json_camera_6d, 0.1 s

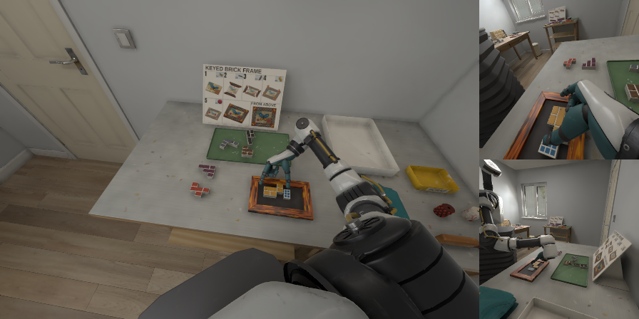R 135 92 702, -11 99 6, -99 -11 9, 61, tips 15 -5 125, 15 99 125, 6 43 74, -10 41 65, -21 39 59. Base. Camera 663, 1 -64 -77
{"arm": {"position": [0.135, 0.092, 0.702], "rotation": [-0.096, 0.053, -0.994, -0.989, -0.114, 0.090], "gripper": 0.061, "thumb": [0.015, -0.005, 0.125], "index": [0.015, 0.099, 0.125], "middle": [0.006, 0.043, 0.074], "ring": [-0.010, 0.041, 0.065], "little": [-0.021, 0.039, 0.059]}, "base": [0.000, 0.000, 0.000]}

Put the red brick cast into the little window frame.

{"arm": {"position": [0.101, 0.078, 0.692], "rotation": [-0.094, 0.064, -0.993, -0.983, -0.164, 0.083], "gripper": 0.062, "thumb": [0.015, -0.006, 0.125], "index": [0.015, 0.100, 0.125], "middle": [0.007, 0.043, 0.074], "ring": [-0.010, 0.040, 0.066], "little": [-0.022, 0.039, 0.059]}, "base": [0.000, 0.000, 0.000]}
